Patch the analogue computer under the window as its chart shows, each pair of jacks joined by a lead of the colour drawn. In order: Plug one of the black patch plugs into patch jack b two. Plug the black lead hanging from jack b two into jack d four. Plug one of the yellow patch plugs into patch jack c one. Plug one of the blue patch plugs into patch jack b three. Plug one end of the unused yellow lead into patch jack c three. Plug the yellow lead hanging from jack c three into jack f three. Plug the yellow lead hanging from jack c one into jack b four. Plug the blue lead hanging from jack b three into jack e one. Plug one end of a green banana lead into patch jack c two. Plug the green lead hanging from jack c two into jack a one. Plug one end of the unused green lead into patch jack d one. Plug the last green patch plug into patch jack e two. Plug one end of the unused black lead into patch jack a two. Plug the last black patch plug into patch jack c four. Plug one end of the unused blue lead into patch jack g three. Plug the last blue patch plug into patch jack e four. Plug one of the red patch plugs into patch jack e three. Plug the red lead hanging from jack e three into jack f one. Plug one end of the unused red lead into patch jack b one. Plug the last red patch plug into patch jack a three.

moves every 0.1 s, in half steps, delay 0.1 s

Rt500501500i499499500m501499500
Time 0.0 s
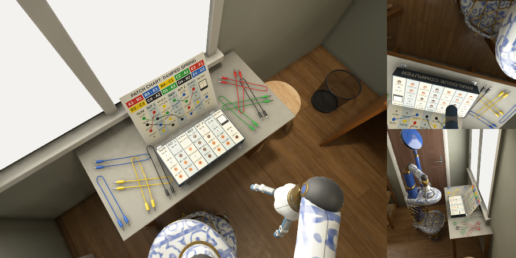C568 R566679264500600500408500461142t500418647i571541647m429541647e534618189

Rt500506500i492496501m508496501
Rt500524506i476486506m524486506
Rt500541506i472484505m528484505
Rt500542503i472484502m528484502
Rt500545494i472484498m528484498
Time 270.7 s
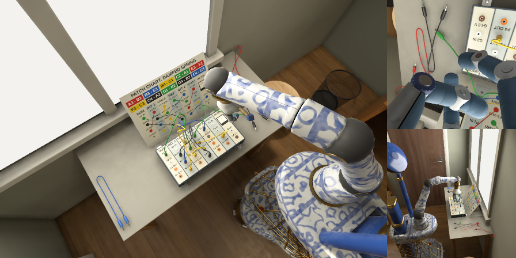C568 R545691346551585511418552477026t500528602i515509646m485509646e579621294

R507596506480478445500
R502580499488488468500
R500556500496496491500e474538501
R500530500
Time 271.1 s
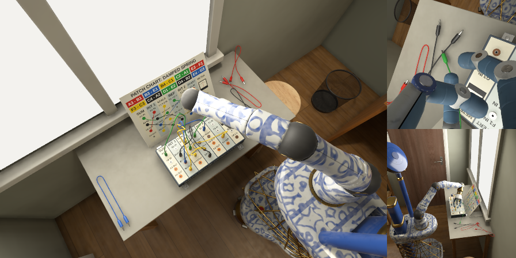C568 R547707346571570510437569463026t500528602i515509646m485509646e567635298

R500510500
hold
hold
hold
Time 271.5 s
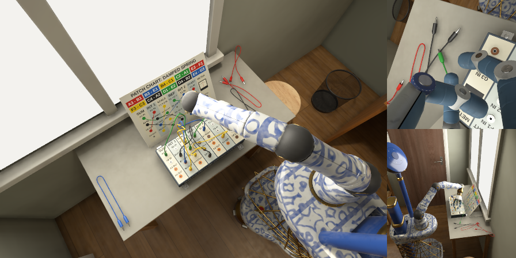C568 R547709346570571510436568463026t500528602i515509646m485509646e566637298

hold
hold
R503488507503504503500
R508482518508510507500
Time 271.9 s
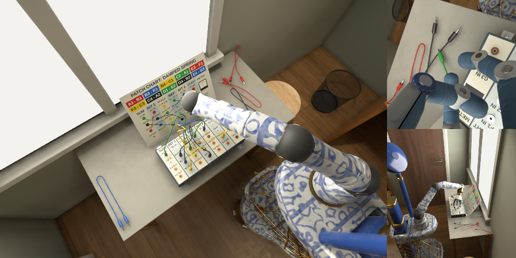C568 R547709346570571510436568464026t500528602i515509646m485509646e566637298

R519502542511514510500
R528530566512518512500
R532556580512518512500
R531572578514518511500
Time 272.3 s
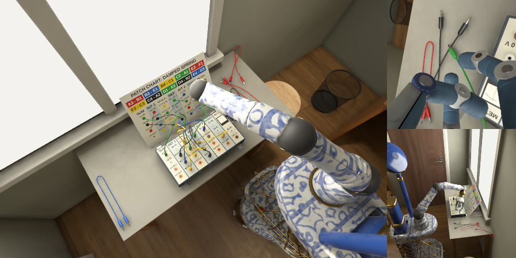C568 R551712358565576508427565478026t500528602i515509646m485509646e568636302

R523584551511516510500
R517584523509512509500
R516562506507506506500
R516538502e494508496
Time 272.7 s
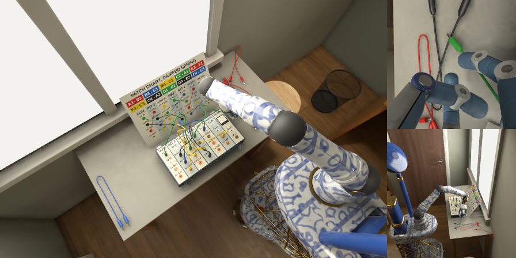C568 R556731367561579507421561491026t500528602i515509646m485509646e566643310

R511518500501500502500e497502497
R504506500e499500498
hold
hold
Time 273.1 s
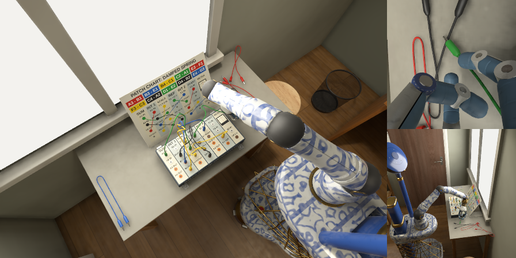C568 R558734367560579507421561492026t500528602i515509646m485509646e565643309

R513506501
R527516501
R533520500500502500500
R530524499
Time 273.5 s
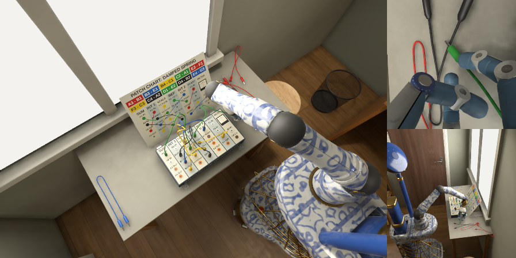C568 R562737367560580506421561492026t500528602i515509646m485509646e566643309

R518528501
R507528501
R502518499
R500506500
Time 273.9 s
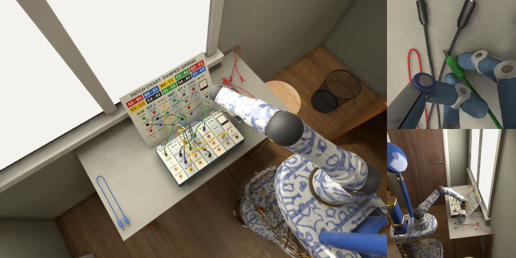C568 R565742368561579506421561492026t500528602i515509646m485509646e565644310

hold
hold
Ri498499500m502499500
Ri480489489m520489489
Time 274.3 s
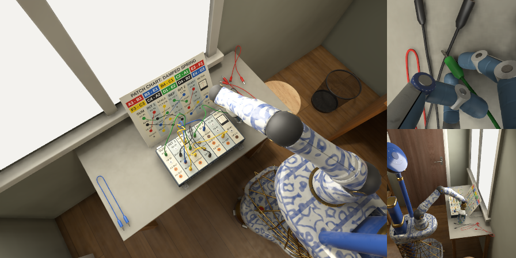C568 R565742368560580506421561492025t500528602i515508646m485508646e565644310

Ri481489489
Ri478488485m522489485
Ri476492483m525493483
Ri476494484m524497485
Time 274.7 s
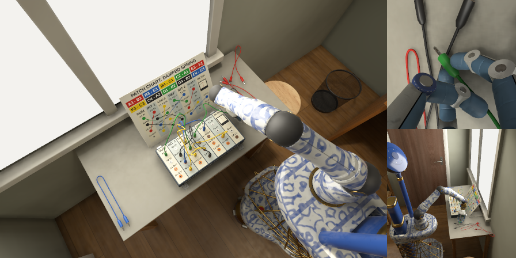C568 R565742368560580506421561492017t500528602i511500644m490498642e565644310

Rm522500487
Rm521502489
Ri476494484m521503489
hold
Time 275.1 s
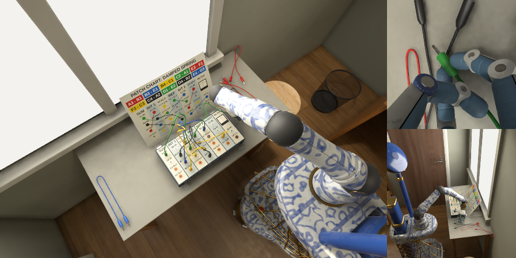C568 R565742368560580506421561492016t500528602i511500644m491496641e565644310

hold
R500480500
R500458500498500501500
R502430499493496503500
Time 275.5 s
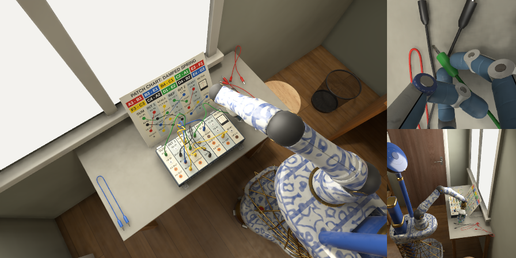C568 R565739368560580506421560492017t500528602i511500644m491496641e566643310

R499408498486492508500
R484396490471486518500e548436505
R466394482458478528500e553444516
R447402475450470536500
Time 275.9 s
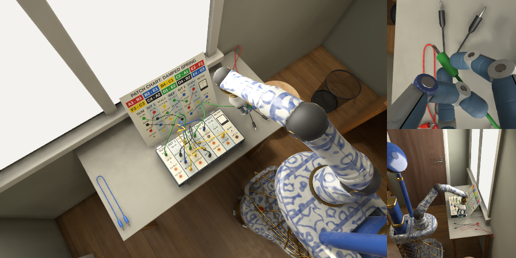C568 R561716365549587495416545472016t500528602i511500644m491496641e577628311

R434412466448466541500
R427420460450466544500
R423422460450464549500
R421426461453464552500
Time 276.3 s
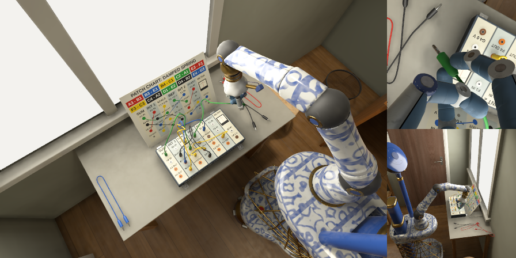C568 R547700357527593474418508443017t500528602i511500644m491496641e584624315

R420428459457466555500
R416438454459466560500
R417462456462468561500
R438524469468470560500
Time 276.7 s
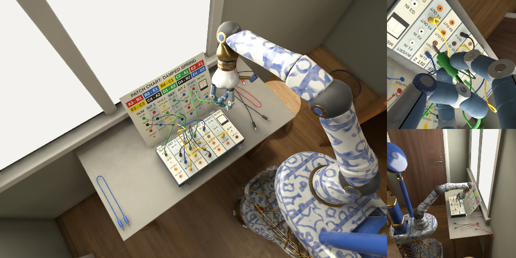C568 R528685347499586450444458429016t500528602i511500644m491496641e588625322

R463586481473474558500e505522535
R484614490479484542500e498530534
R492620493488492527500
R495610485495496513500
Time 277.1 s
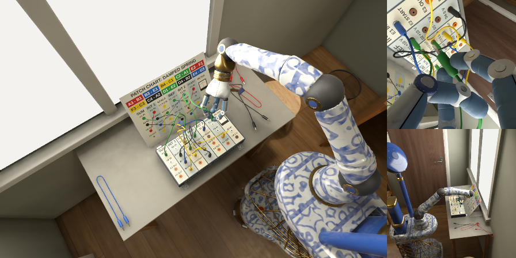C568 R520706342480572433478430432017t500528602i511500644m491496641e588632331

R493594475
R491566471
R493540475
R496518486
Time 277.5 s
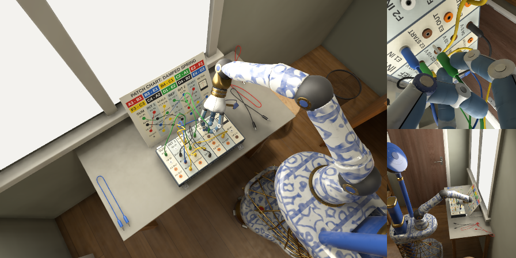C568 R519721337479571432479429432017t500528602i511500644m491496641e585636333

hold
R500500500
hold
hold
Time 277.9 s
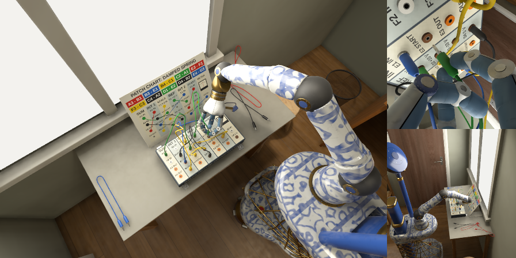C568 R519722336479571433479429432016t500528602i511500644m491496641e585636333

hold
hold
hold
hold
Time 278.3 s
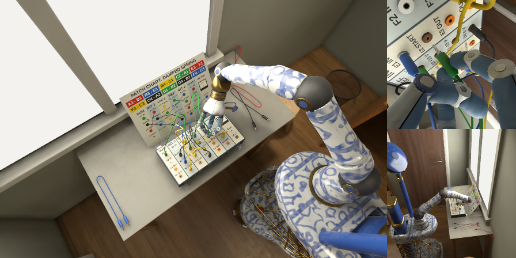C568 R519722336479571433479429432017t500528602i511500644m491496641e585636333

hold
R500502500
R503504501
R503506501
R503508501
R502508499
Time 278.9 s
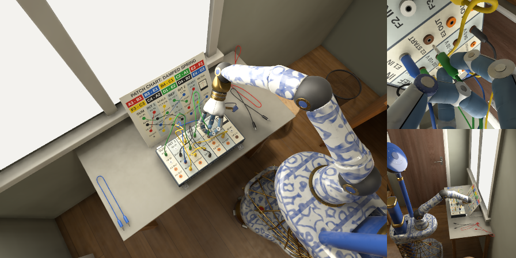C568 R519723336479571433479429432016t500528602i511500644m491496641e585637333

R502510499
R502510499
R502510499
R504510498
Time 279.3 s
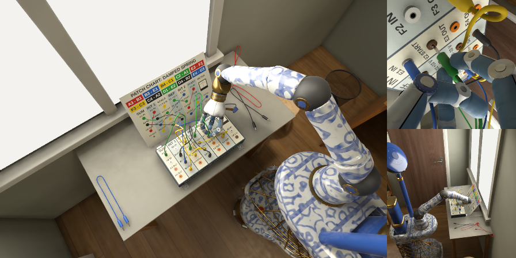C568 R519725336479571433479429432017t500528602i511500644m491496641e584637333

R504510498
R502510499
R500512500
R500512500
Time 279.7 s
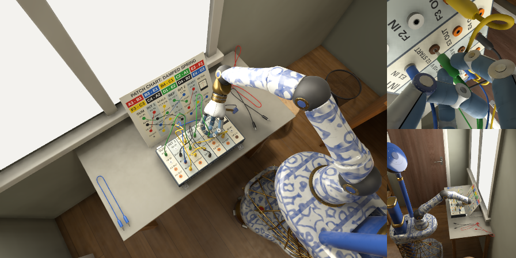C568 R520727336479571433479429432016t500528602i511501644m491497641e584638334

R500498500
hold
hold
hold
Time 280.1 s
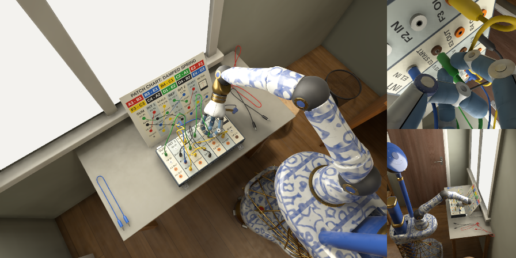C568 R520727336479571433479430432016t500528602i512501644m491497641e584638334

hold
hold
hold
R502498499i479495487m517502492
Ri511507498m485508502
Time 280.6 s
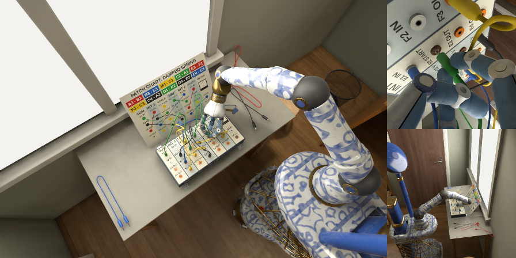C568 R520727336479571433479430432017t500528602i512501644m491497641e584638334

Rm487508501
Ri511507498m488508500
Ri506505502m492507503
Ri498502504m501504504
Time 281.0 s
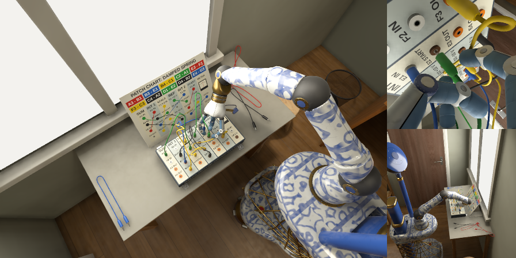C568 R520727336479571433479429432033t500528602i522508642m478505642e584638334

Ri494501504m505503504
Rm507501502
Ri495499501m505500501
hold
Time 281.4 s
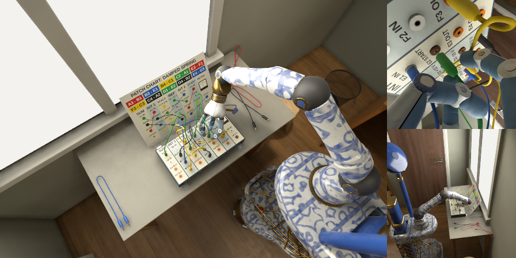C568 R520727336479571433479430432027t500528602i517509646m483509646e584638334

hold
hold
R503494503
R504488505
R505484506
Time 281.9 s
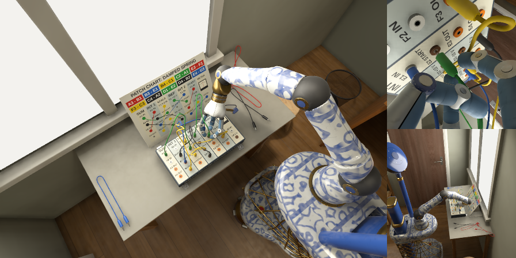C568 R520726336479571433479430432026t500528602i515508646m485508646e585638334

R506486508
hold
hold
R500498500
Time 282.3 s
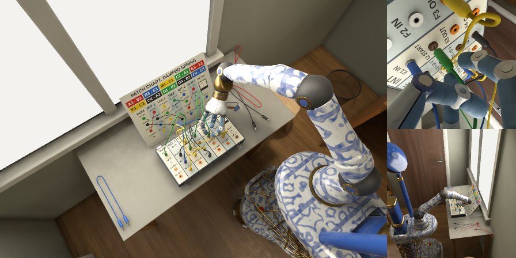C568 R521724338479571433479430432025t500528602i515508646m485508646e586637334

R500500500
hold
R498500501
hold
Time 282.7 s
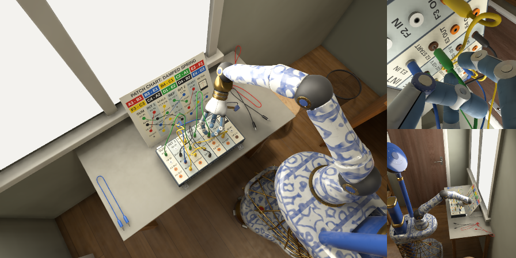C568 R521724338479571433479430432025t500528602i515508646m485508646e585637334

hold
Ri497499500m504499500
Ri482490491m519490491
hold
hold
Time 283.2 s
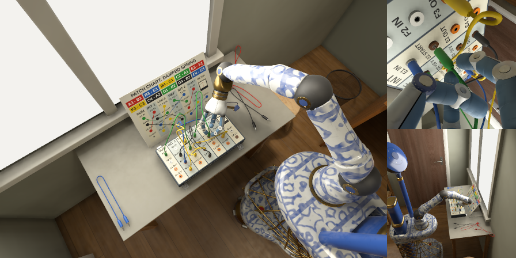C568 R521724338479571433479429432018t500528602i510505645m490506645e585637334

Ri480491486m519490485
Ri479491485m521490484
hold
Ri480494487m521492485
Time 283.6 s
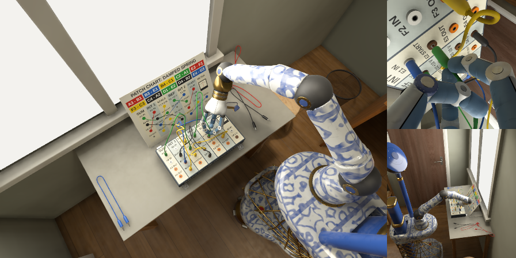C568 R521724337479571432479429432011t500528602i506500642m493500643e585637334

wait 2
R501512506
R502520505
R502526504
R499530503
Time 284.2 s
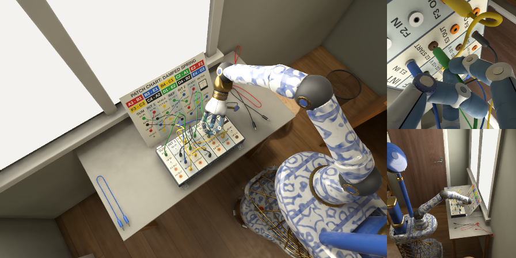C568 R521724338479571432480429432012t500528602i506503643m493503643e585637334

R499534503
R501536502
R501532502
hold
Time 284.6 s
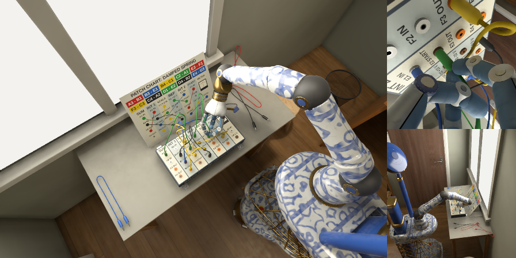C568 R521727338479570432480429433015t500528602i506507643m493507644e585639335

hold
Ri483489489m518487487
Ri511506498m490506498
Rm489506498
Ri513504498m488504498
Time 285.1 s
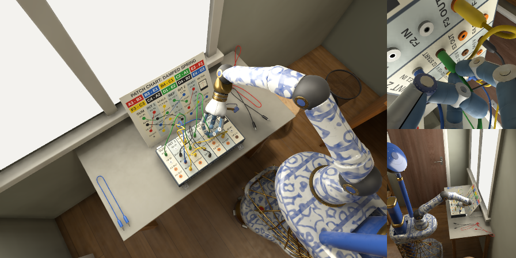C568 R521730338479571432479429432026t500528602i512512641m487513642e585640336

Ri514504499m489503499
Ri503499503m498499503
Ri496496504m503496504
Ri492494503m506494503
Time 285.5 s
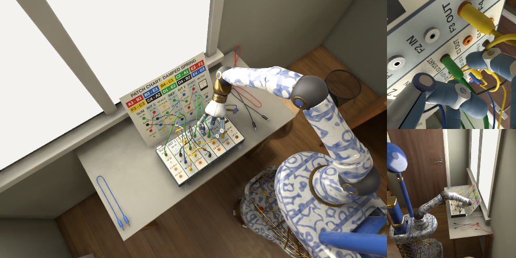C568 R521730338479571433479429432036t500528602i521514643m479514643e584640336

Ri495496502m505496502
Ri498498502m503497501
hold
hold
hold
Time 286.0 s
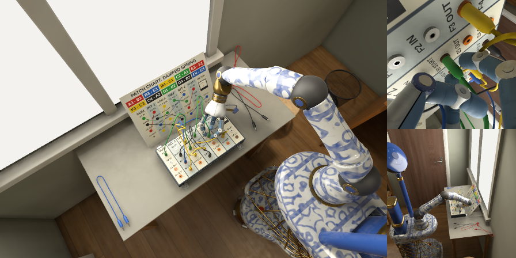C568 R521730338479571433479430432026t500528602i515509646m485509646e584640336

R504486514
R509468529
R514448540
R521438541499500498500
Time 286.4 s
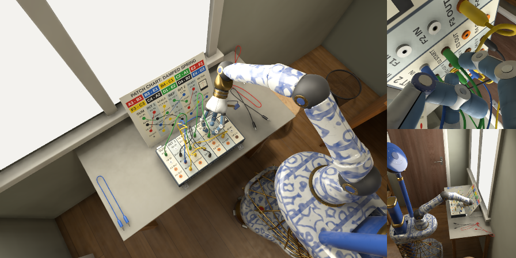C568 R522724343479571433479430432026t500528602i515509646m485509646e586639337

R533458535498504495500
R547488527497510488500
R552504523493524470500
R549508522489536452500
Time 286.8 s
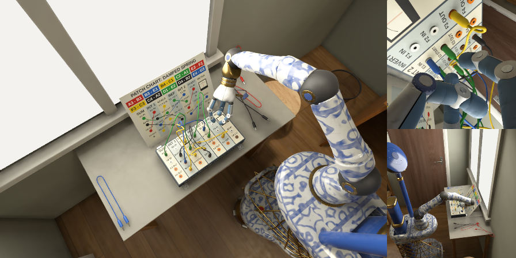C568 R532719350481572433464431437026t500528602i515509646m485509646e591636338

R548512520488548435500e485510496
R548514520488556424500e477514493
R547512521491560421500
R547514521493560420500
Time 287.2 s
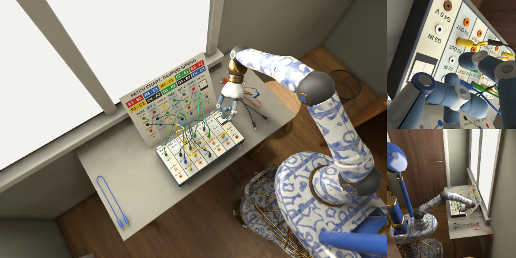C568 R543721355492573432414461468026t500528602i515509646m485509646e587638337

R548514520495560421500
R548514520500562421500
R547512521501560420500
R547512521504560421500
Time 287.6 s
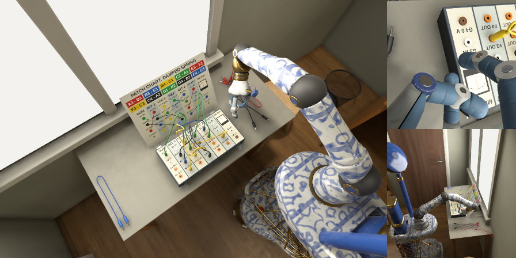C568 R554724359505573432403519514026t500528602i515509646m485509646e584643337

R547516523508562420500e477530497
R548516520509560422500
R546516519512556424500
R544520520513550431500
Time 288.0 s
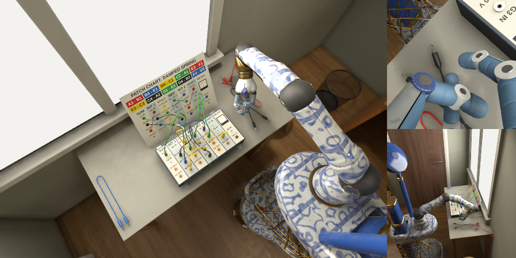C568 R563727364515572432438560550026t500528602i515509646m485509646e580648337

R537528514511540447500
R527538506509526465500
R516538493503512483500
R510532484
